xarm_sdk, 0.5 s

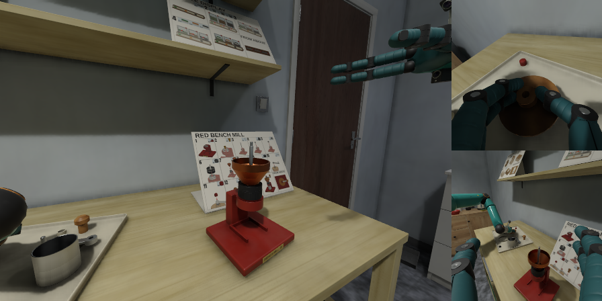R 488 -193 385, 11 99 -7, 99 -10 6, 126, tips 0 -75 146, 12 74 147, -12 74 147. L 414 529 63, 30 85 -44, 86 -43 -26, 19, tips 0 20 145, 12 -12 145, -12 -21 147. Base. Camera 200 9 273, 99 9 -14, 9 -100 0
right.set_servo_cartesian([488.5, -193.2, 385.5, 142.8, -84.7, 121.3])
right.set_gripper_position(850)
right.move_thumb(0.0, -74.9, 145.6)
right.move_index(11.5, 73.6, 146.7)
right.move_middle(-11.5, 73.6, 146.7)
left.set_servo_cartesian([413.6, 528.5, 63.1, -148.9, -59.4, 35.9])
left.set_gripper_position(130)
left.move_thumb(0.0, 20.0, 144.8)
left.move_index(11.5, -12.2, 144.9)
left.move_middle(-11.5, -20.5, 146.8)
base.move(0.0, 0.0, 0.0)

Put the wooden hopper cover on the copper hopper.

right.set_servo_cartesian([488.6, -193.3, 385.3, 142.7, -84.7, 121.3])
left.set_servo_cartesian([446.1, 472.0, 99.7, -148.6, -58.9, 27.9])
left.set_gripper_position(31)
left.move_thumb(0.0, 14.1, 142.8)
left.move_index(11.5, -12.7, 144.9)
left.move_middle(-11.5, -12.9, 144.7)
